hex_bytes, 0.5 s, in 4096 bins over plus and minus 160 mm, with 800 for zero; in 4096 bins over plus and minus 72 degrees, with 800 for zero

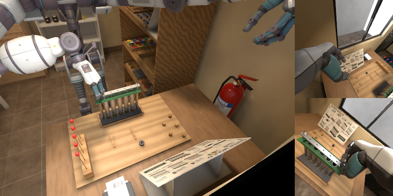R -235 561 589, 1 100 1, 59 0 -80, 19, tips 21 37 152, 33 77 154, 9 77 154. L 370 211 536, -53 85 4, -21 -18 96, 42, tips 22 -27 153, 30 -89 155, 6 -89 154. Base. Camera 807, 3 71 71, 100 -4 0

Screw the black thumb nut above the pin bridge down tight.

7FB8017FF7F5803911F6F800800800800800800800800800800800800800800800A4E800800800800800800800800800800800800
